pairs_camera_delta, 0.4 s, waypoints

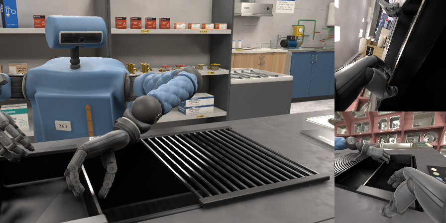R -369 87 865, 60 69 41, 38 21 -90, 64, tips 15 3 123, 27 84 124, 6 84 124, -16 84 121. L -160 166 694, -4 93 -37, 94 16 31, 34, tips 17 -22 123, 26 -72 125, 6 -72 125, -15 -71 121. Camera 533, 1 -97 -25

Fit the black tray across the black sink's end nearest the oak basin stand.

R: position x=+1 y=-78 z=-20 rotation rx=-0.2 ry=-0.1 rz=+0.1 grip=-2 thumb thumb_x=+2 thumb_y=+4 thumb_z=+1 index index_x=+0 index_y=+3 index_z=+0 middle middle_x=+0 middle_y=+2 middle_z=+0 ring ring_x=+0 ring_y=+2 ring_z=+0 | L: position x=-4 y=-81 z=-5 rotation rx=-0.7 ry=-0.1 rz=+0.3 grip=+8 thumb thumb_x=+0 thumb_y=+5 thumb_z=+0 index index_x=+0 index_y=-4 index_z=+0 middle middle_x=+0 middle_y=-4 middle_z=+0 ring ring_x=-1 ring_y=-5 ring_z=+0
